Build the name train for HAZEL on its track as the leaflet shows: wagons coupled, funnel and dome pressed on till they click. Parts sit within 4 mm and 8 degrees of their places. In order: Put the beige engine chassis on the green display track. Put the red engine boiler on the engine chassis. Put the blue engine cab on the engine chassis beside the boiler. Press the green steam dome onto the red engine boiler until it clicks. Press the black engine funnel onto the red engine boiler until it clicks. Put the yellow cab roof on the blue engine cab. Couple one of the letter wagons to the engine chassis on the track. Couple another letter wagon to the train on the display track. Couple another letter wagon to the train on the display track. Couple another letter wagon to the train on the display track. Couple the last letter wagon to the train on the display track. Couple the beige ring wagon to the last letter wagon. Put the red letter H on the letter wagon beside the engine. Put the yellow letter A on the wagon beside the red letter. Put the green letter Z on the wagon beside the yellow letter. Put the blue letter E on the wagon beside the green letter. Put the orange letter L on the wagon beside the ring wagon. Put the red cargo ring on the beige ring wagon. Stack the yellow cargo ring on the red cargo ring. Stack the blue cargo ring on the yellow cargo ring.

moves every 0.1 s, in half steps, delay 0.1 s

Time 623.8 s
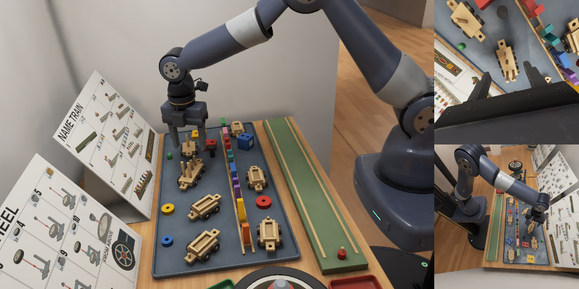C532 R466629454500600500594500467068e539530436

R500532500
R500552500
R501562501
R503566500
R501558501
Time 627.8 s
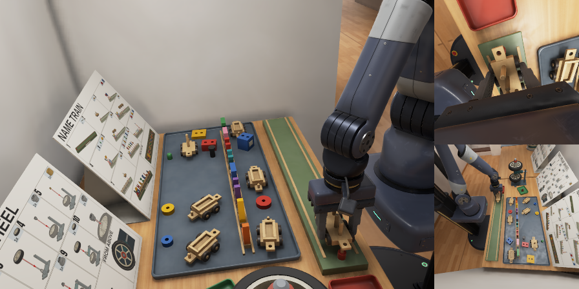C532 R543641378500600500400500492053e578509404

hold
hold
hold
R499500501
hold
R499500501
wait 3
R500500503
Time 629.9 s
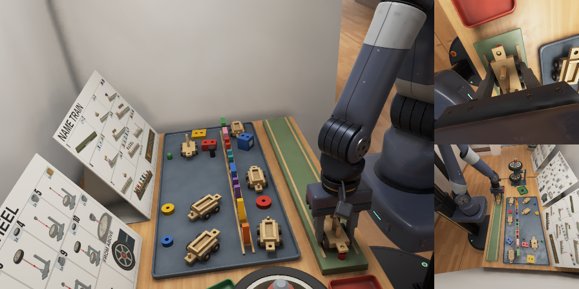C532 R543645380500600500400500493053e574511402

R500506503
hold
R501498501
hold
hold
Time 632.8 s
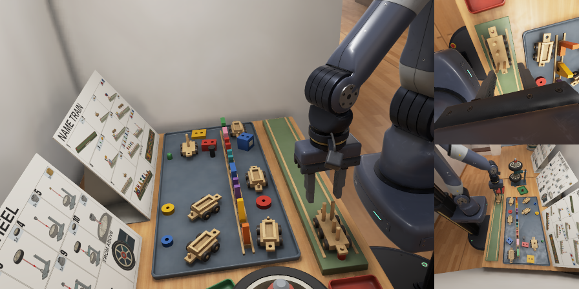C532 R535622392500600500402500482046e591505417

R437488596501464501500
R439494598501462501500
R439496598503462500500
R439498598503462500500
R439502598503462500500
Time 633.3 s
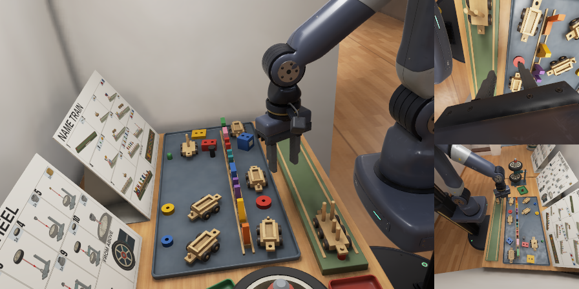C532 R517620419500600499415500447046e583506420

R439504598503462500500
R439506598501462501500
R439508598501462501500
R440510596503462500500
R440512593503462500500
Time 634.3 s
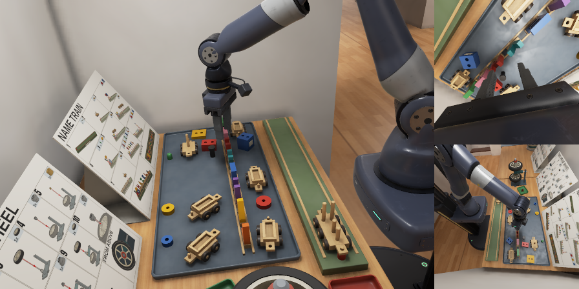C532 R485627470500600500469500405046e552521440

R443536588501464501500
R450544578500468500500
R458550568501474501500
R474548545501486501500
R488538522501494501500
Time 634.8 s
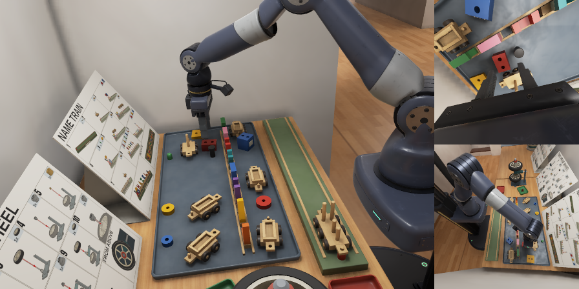C532 R474638486500600500491500400046e539536452

R496520507
hold
R501500499
hold
hold
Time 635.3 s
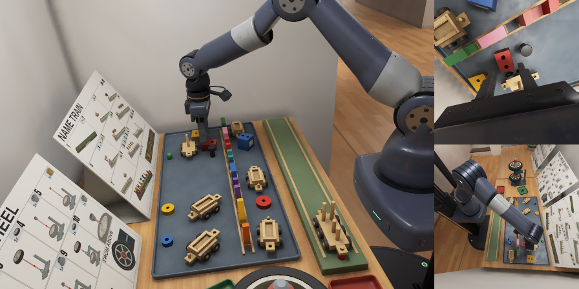C532 R474641487500600500491500400046e538537453

hold
hold
R503498497
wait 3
R503514500
R503528503500498500500
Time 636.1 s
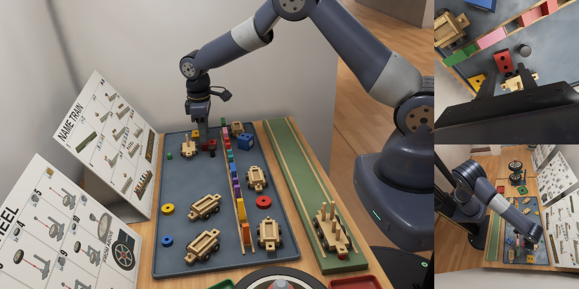C532 R474642487500600500491500400046e537538453

R503532503
R501526501
R503514500
hold
hold
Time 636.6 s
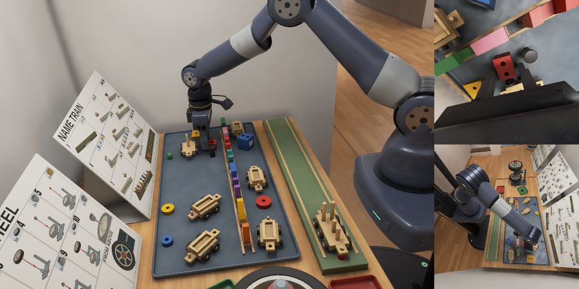C532 R474648487500600500492500400046e536540454

R501500499500500500476
hold
hold
hold
hold
hold
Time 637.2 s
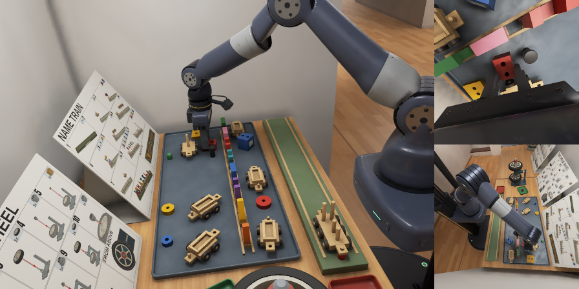C532 R474648487500600500492500400032e536540454

R501494501
R501476501
R501454499
R501426499
R501404499
R507394493500504500500
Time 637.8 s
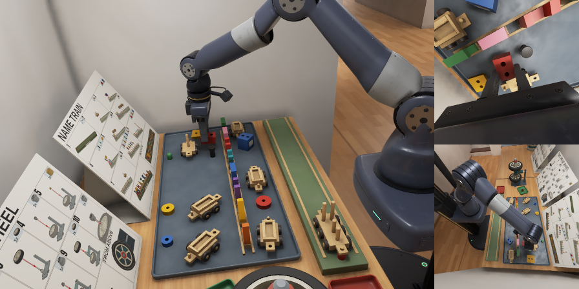C532 R474636487500600500492500400031e540534452

R513396485500508500500
R525404465500516500500
R537422446499524499500
R545436429499528499500
R553450422500530500500
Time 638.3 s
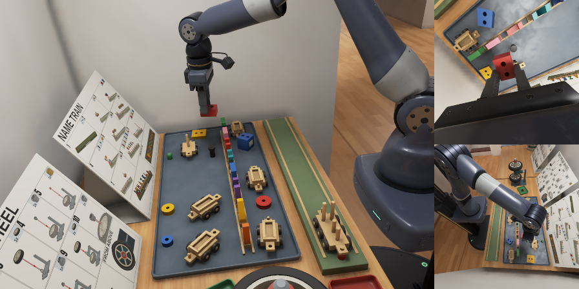C532 R480611478500600500478500402031e553521442

R556460416500532500500
R557468415497532500500
R558476414497532500500
R558482414499532499500
R557486412499532499500
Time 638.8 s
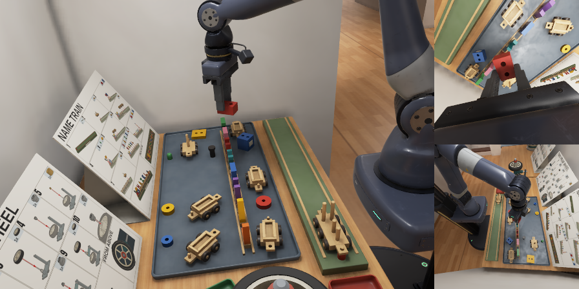C532 R496602453500600501448500415031e571510430

R560490409499532499500
R558496411499532501500
R558500411499532501500
R558502411499532499500
R557506412499532499500
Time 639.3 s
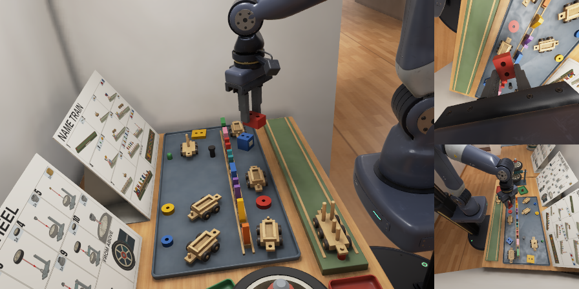C532 R511601431499600501427500432031e588506422

R557510412497532500500
R557514412497532500500
R558520411497532500500
R557524412497530500500
R554530415497530500500
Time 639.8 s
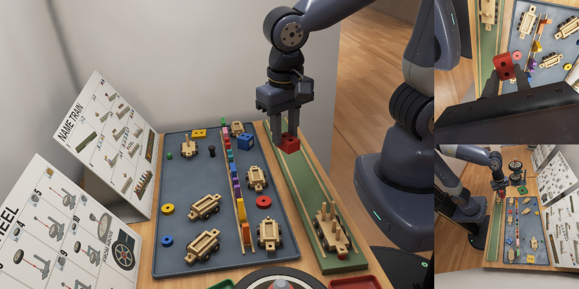C532 R526605407500600501410500457031e600505421

R553536416499532499500
R551546418499532499500
R547554425497530500500
R538564439497526500500
R529570453497520500500
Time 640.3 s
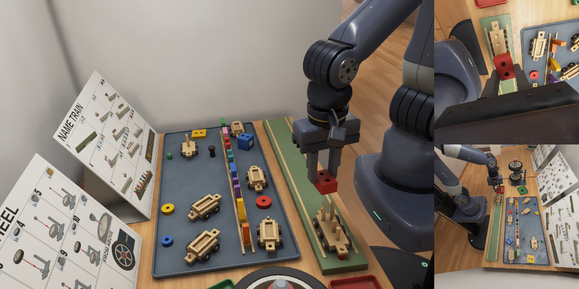C532 R541619385500600501401500486031e596505418

R518560472499512499500
R506542489
R502522496497502500500
R500508500
R500500503500500500500
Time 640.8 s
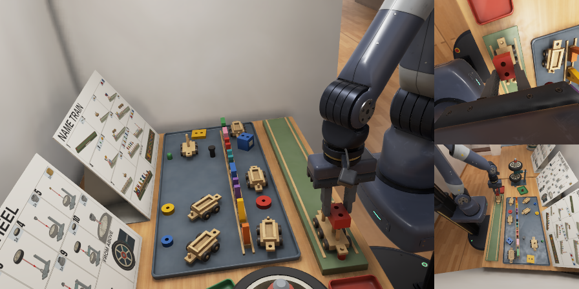C532 R543628381500600500400500493031e589506413

hold
hold
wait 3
R499500501
hold
hold
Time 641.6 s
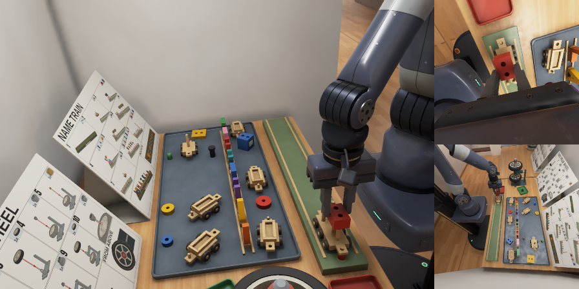C532 R543629381500600500400500492031e588506413

hold
R500502500
R500506500
R500508500
R499508501
R499510501
R501514501
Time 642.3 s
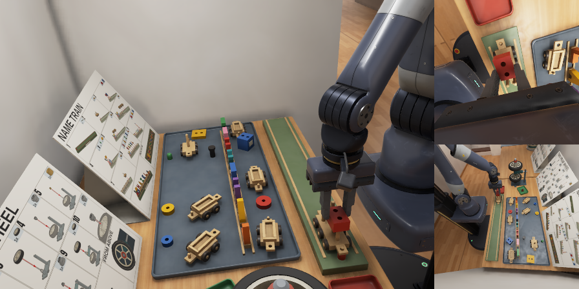C532 R543630381500600500400500492031e586506411

R501520501
R501524501
R501526501
R501524501
R499516501
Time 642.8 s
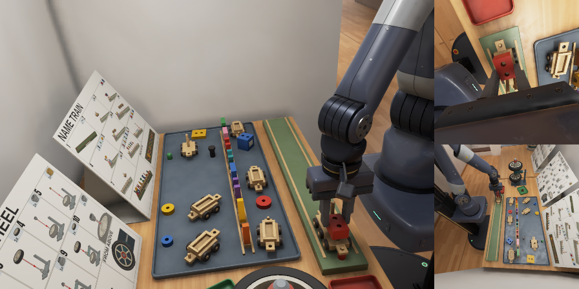C532 R543636381500600500400500492031e581508408

R499510501
hold
hold
R501500501500502500510
hold
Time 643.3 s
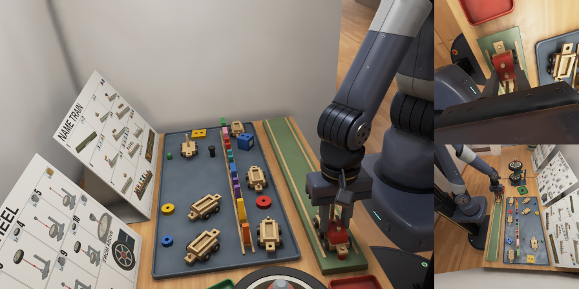C532 R543638381500600500400500493032e580508407

hold
hold
R499496501
R500478503
R498456507499500501511
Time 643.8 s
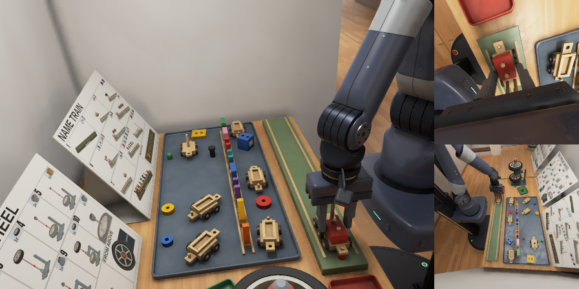C532 R543635381500600500400500493041e581508408

R492436524499506501500
R483426546500512500500
R474436572501516499500
R468456588501518499500
R464478598500520500500
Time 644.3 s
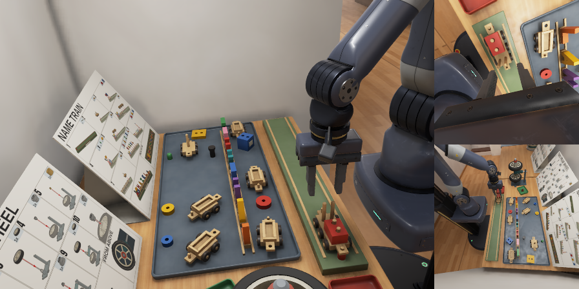C532 R538621394500600500400500504052e595505419

R464490604501520501500
R464500604503518500500
R462508605503520500500
R462512602503520500500
R464516604503520500500
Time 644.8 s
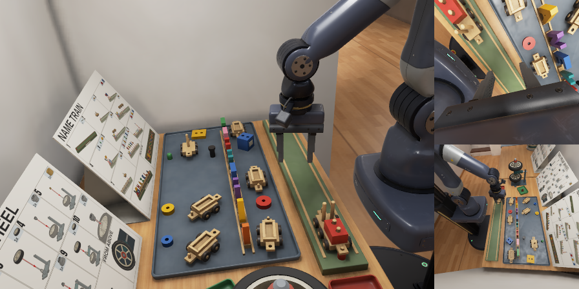C532 R528621422500600499403500523052e591505421

R464520601503518500500
R464522601503518500500
R462524602503520500500
R464526601501520501500
R464528598501520501500
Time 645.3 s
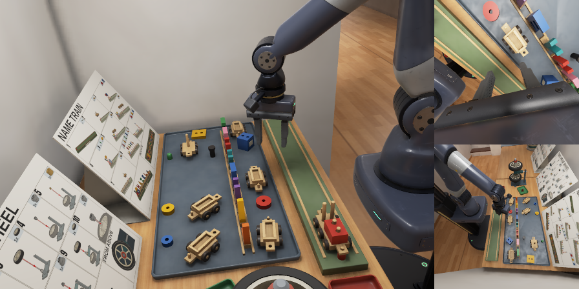C532 R518626448500600500408500540052e576509429

R464530598501520499500
R465532600501520499500
R464534598501518501500
R467534593501516501500
R470532581503514500500
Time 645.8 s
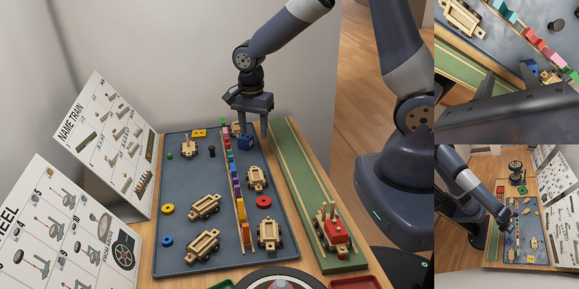C532 R509634474500600499416501555052e561517443

R477526563503508500500
R485518542501504501500
R494510520
hold
R500500500
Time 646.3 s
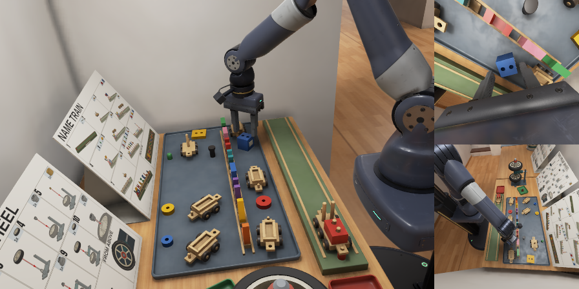C532 R505639484500600500419500558052e556521450

R500498500
R500502500
R500516500
R500530500
R500532500
R501526499
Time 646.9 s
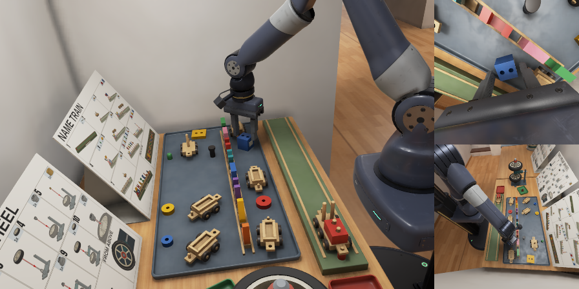C532 R505644484500600500419500558052e553524451

R501514499
hold
R500500500
R500500500500500500475
hold
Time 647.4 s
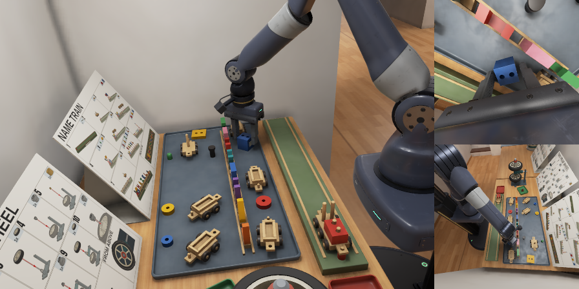C532 R505646484500600500419500558051e552524452

hold
hold
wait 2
R501496499
R504482493
R507468482
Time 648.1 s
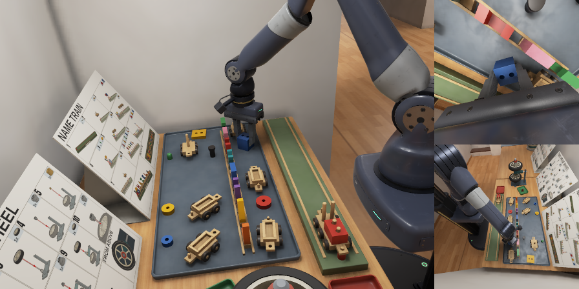C532 R505645484500600500419500558037e553524451

R519462454500494500500
R531464426500486500500
R536464410500482500500
R539466407499478499500
R537468406499478499500
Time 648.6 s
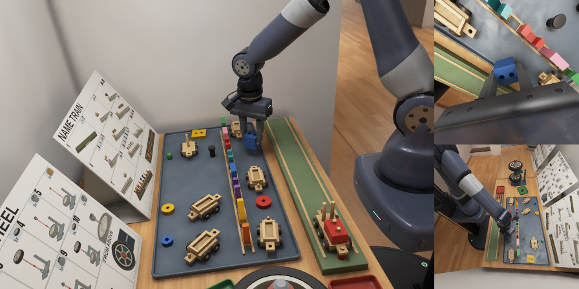C532 R512636467500600501413500550037e564514438

R537470406499478499500
R537472406499478499500
R539474407499476501500
R539474405499476501500
R539474405499478499500
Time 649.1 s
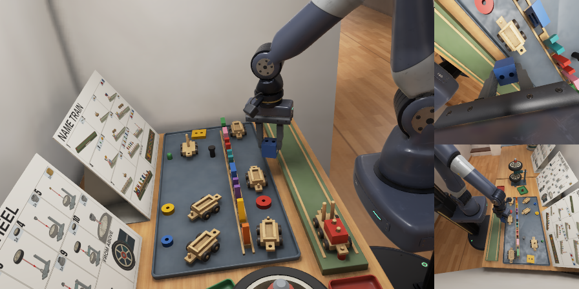C532 R522628442500600501405499530037e580507425

R537474406499478499500
R537476406497478500500
R537478406497478500500
R539480405499478499500
R537482403499478499500
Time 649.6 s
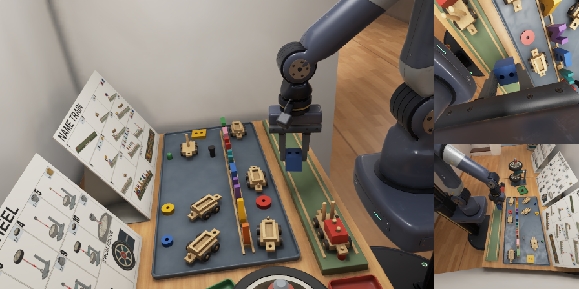C532 R533621414500600501400500508037e595505420

R537486403499478499500
R536494410497480500500
R533502419497484500500
R522510442499490499500
R513516465
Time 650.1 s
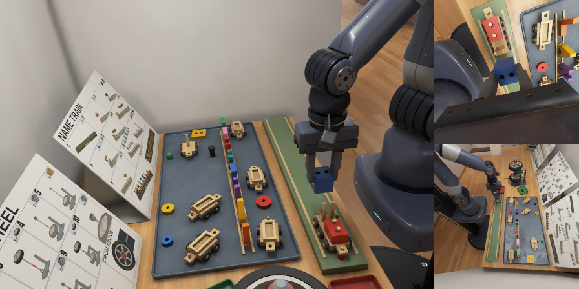C532 R542621392500600501400500491037e598505420

R505512485
hold
hold
R499502499
R499506496
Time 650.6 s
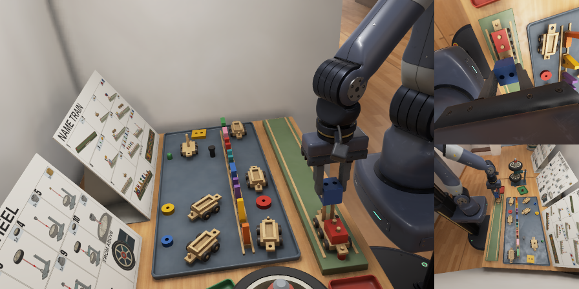C532 R542622390500600501400500491037e596505419

R500510497
R500510500
R500510503
R500514503
R500520500
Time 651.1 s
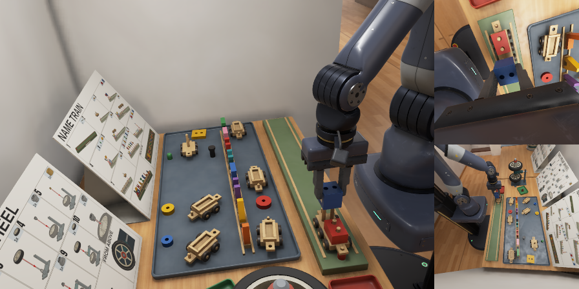C532 R542626390500600501400500491037e593505417

R500526500
R500530500
R500530503
R500530503
R500528500
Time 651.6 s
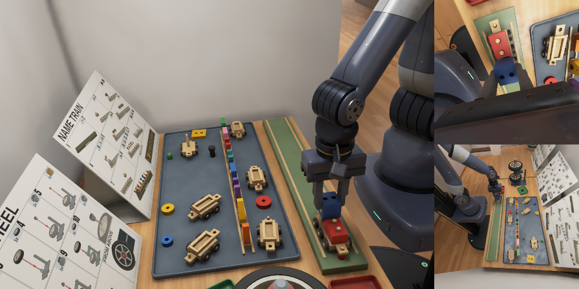C532 R542633390500600501400500491037e586506413

R500520500
R501510501
hold
hold
R500500500
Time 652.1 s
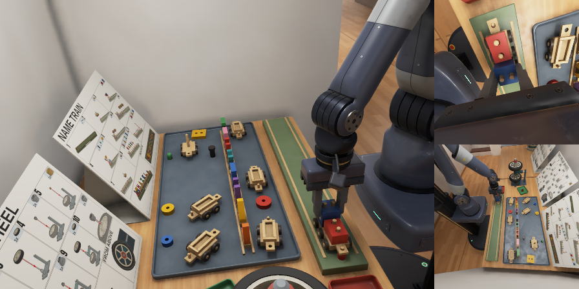C532 R542636389500600501400500491037e583507412

hold
R499500501500500500510
hold
hold
R501500501
R501496501
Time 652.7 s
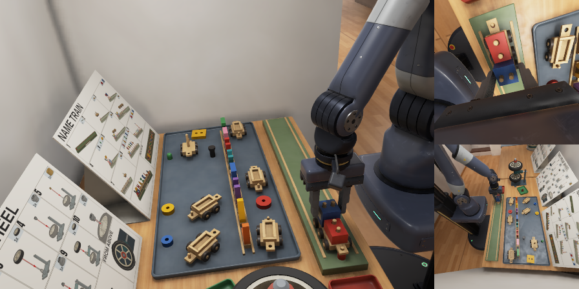C532 R542637390500600501400500491047e583507412

R501478501
R500454500
R500428503
R491414511500498500483
R464438535500492500500
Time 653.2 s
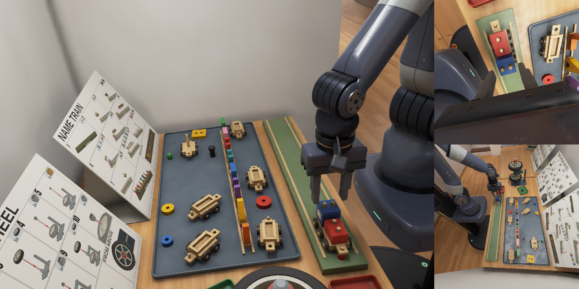C532 R541621391500600500401500490037e595505419

R435476559500482500500
R419502575500472500500
R419510577501464499500
R421514576501462499500
R418516576501462501500
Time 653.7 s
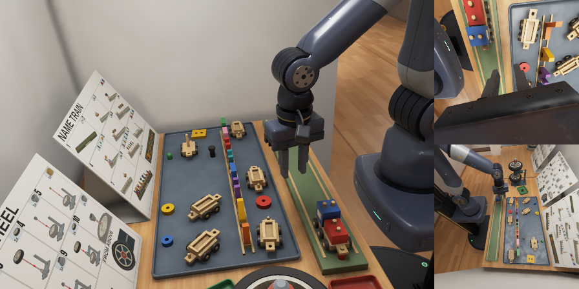C532 R522621408501600500406501465030e584506418

R421518576501462501500
R421520576501460501500
R419520577501460501500
R421520576503462500500
R421520576503462500500
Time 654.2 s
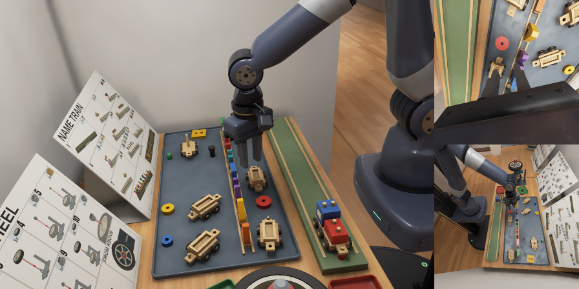C532 R499626430501600500427500432030e565512423

R419522575501462501500
R421522573501462501500
R423522573501462501500
R423522573501462501500
R422522575500462500500
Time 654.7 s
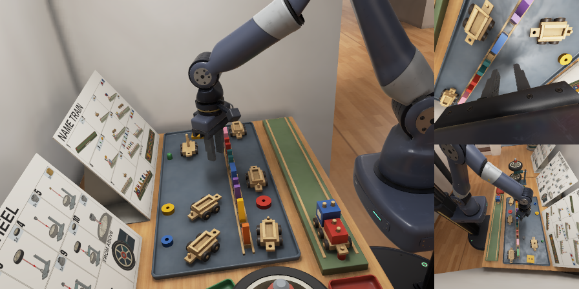C532 R479631448500600500452500412030e546523433

R422522572500462500500
R423524573501462501500
R423526573501462501500
R426526571501462501500
R428526566501468501500
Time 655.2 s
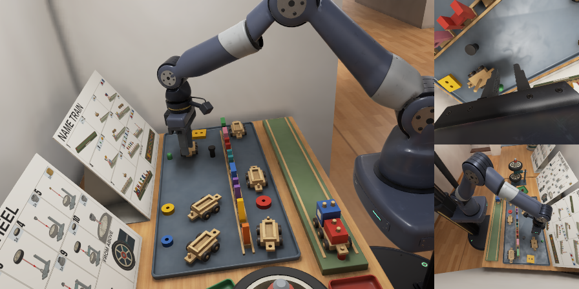C532 R458638467500600500486500401030e530541443

R434524561501474501500
R452522546501484501500
R473518529
R487510512
hold
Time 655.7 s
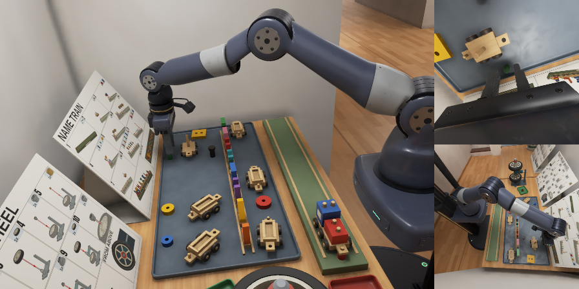C532 R447644478500600500498500400030e522557449

hold
hold
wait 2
R503496497
hold
hold
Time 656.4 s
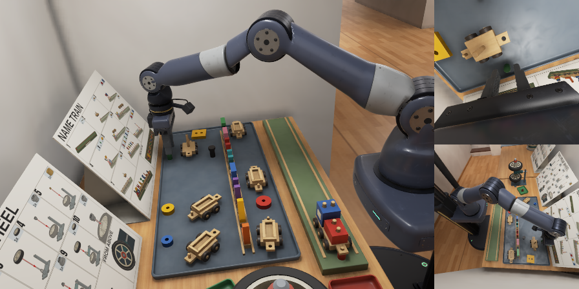C532 R447644477500600500498500400030e522557449

hold
R500514500
R499530501
R499534501
R501524501
R503512500
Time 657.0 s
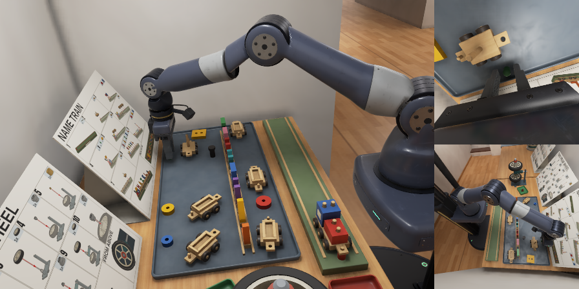C532 R447649478500600500498500400030e521560450

R503504500
hold
R501498499500500500470
hold
hold
